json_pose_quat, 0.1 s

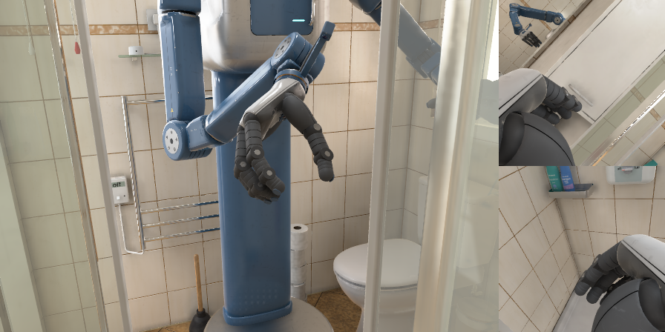R 649 -158 1141, 67 15 -72, 13 -99 -9, 68, tips 21 22 177, 30 110 178, 6 111 178, -18 111 173, -39 114 155. L 550 269 1229, 24 -97 -5, -95 -23 -20, 136, tips 21 15 175, 30 -148 177, 6 -149 178, -18 -150 173, -40 -147 146. Camera 1148 -381 1314, -93 27 -27, 29 96 -4
{"right": {"position": [0.649, -0.158, 1.141], "rotation": [0.065, -0.927, -0.045, -0.366], "gripper": 0.068, "thumb": [0.021, 0.022, 0.177], "index": [0.030, 0.110, 0.178], "middle": [0.006, 0.111, 0.178], "ring": [-0.018, 0.111, 0.173], "little": [-0.039, 0.114, 0.155]}, "left": {"position": [0.550, 0.269, 1.229], "rotation": [0.365, 0.523, -0.502, 0.584], "gripper": 0.136, "thumb": [0.021, 0.015, 0.175], "index": [0.030, -0.148, 0.177], "middle": [0.006, -0.149, 0.178], "ring": [-0.018, -0.150, 0.173], "little": [-0.040, -0.147, 0.146]}}

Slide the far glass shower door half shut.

{"right": {"position": [0.690, -0.130, 1.137], "rotation": [0.071, -0.924, -0.103, -0.360], "gripper": 0.055, "thumb": [0.022, 0.034, 0.176], "index": [0.030, 0.102, 0.177], "middle": [0.006, 0.107, 0.177], "ring": [-0.018, 0.110, 0.173]}}
